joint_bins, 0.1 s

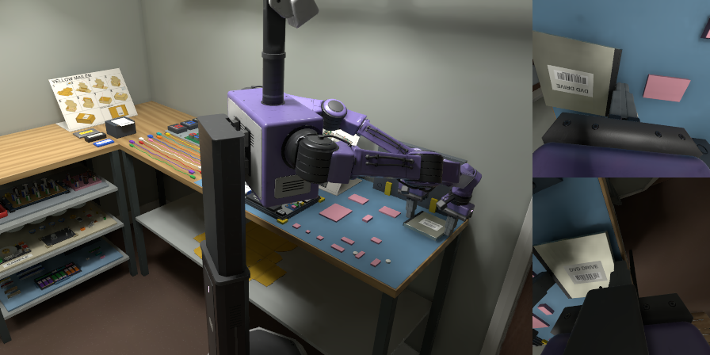R joints 84 18 64 47 -49 -77 27, 634 -185 26, -2 5 -100, 35 -94 -6, 0. L joints 83 -9 60 41 -49 -75 89, 582 -45 26, 2 -6 -100, -35 93 -6, 0. Torso joints 844. Base. Camera -396 -1097 840, 32 83 -45, 93 -36 1

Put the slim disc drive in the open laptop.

128 127 128 128 128 129 129 0 126 124 129 120 130 125 125 0 128 128 128 128
